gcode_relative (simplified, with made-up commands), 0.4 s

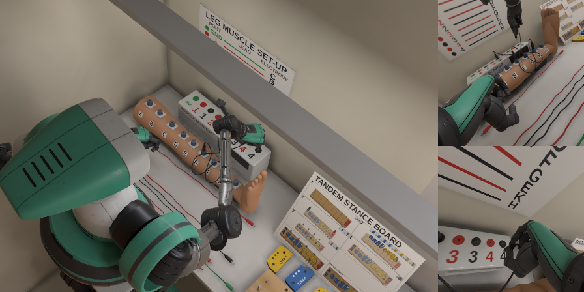R 599 16 1015, 11 3 -99, 90 -42 8, 1, tips 18 33 107, 19 54 110, 6 45 63, -10 43 56, -21 42 51. L 332 263 938, 13 -32 -94, -91 33 -24, 11, tips 17 -29 107, 18 -66 108, 6 -44 74, -10 -40 66, -22 -39 59. Base. Camera -256 -584 2420, 44 38 -81, 71 -70 6

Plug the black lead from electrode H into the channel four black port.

T1 G91 G1 X24.0 Y-16.2 Z-24.0 A-4.5 B3.3 C-4.3 S0.0
T2 G91 G1 X0.0 Y0.0 Z0.0 A0.0 B0.0 C0.0 S11.6
